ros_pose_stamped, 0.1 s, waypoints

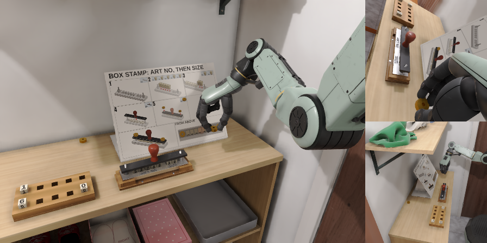R 597 134 121, 1 -3 -100, 13 99 -3, 16, tips 19 38 149, 31 74 150, 8 73 150, -14 51 68. Camera -139 291 508, 89 -6 -45, -6 -100 3
pose: {position: {x: 0.5968, y: 0.1338, z: 0.1212}, orientation: {x: 0.063, y: 0.998, z: -0.015, w: 0.004}}
gripper: {position: 0.0164}
thumb: {thumb_x: 0.0187, thumb_y: 0.0382, thumb_z: 0.1486}
index: {index_x: 0.0309, index_y: 0.0744, index_z: 0.1498}
middle: {middle_x: 0.0080, middle_y: 0.0728, middle_z: 0.1496}
ring: {ring_x: -0.0139, ring_y: 0.0513, ring_z: 0.0677}

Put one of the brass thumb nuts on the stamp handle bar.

pose: {position: {x: 0.5709, y: 0.1826, z: 0.1116}, orientation: {x: -0.145, y: 0.989, z: -0.010, w: 0.004}}
gripper: {position: 0.0015}
thumb: {thumb_x: 0.0203, thumb_y: 0.0534, thumb_z: 0.1444}
index: {index_x: 0.0294, index_y: 0.0659, index_z: 0.1471}
middle: {middle_x: 0.0077, middle_y: 0.0660, middle_z: 0.1468}
ring: {ring_x: -0.0138, ring_y: 0.0504, ring_z: 0.0683}
